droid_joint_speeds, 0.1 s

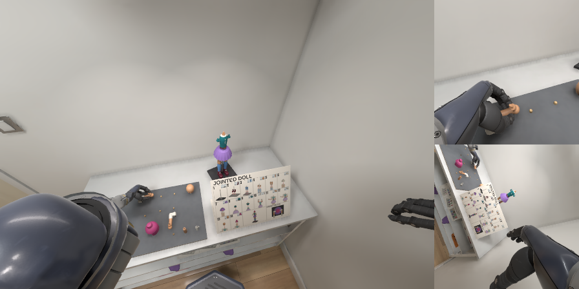R joints 91 66 -45 114 98 -101 -49, 358 -362 495, 30 -17 -94, 51 86 0, 96, tips 15 -12 123, 21 106 124, 4 106 125, -13 107 122, -28 104 102. L joints 96 57 -130 41 7 30 100, 358 561 53, 34 -39 -86, -81 -59 -5, 12, tips 15 -32 124, 23 -59 125, 7 -59 125, -10 -40 60, -21 -40 54. Torso joints 721. Base. Camera 109 31 849, 69 27 -68, 36 -93 0

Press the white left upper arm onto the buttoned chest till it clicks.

[0.00, 0.00, 0.00, 0.00, 0.00, 0.00, 0.00, 0.00, 0.000, 0.000, 0.000, 0.000, 0.000, 0.000, 0.000, 0.000, 0.000, 0.000, 0.000, 0.000, 0.000, 0.000, 0.000, 0.00, 0.00, 0.00, 0.00, 0.00, 0.00, 0.00, 1.00, 0.000, 0.000, 0.000, 0.000, 0.000, 0.000, 0.000, 0.000, 0.000, 0.000, 0.000, 0.000, 0.000, 0.000, 0.000, 0.000, 0.000, 0.000, 0.00]
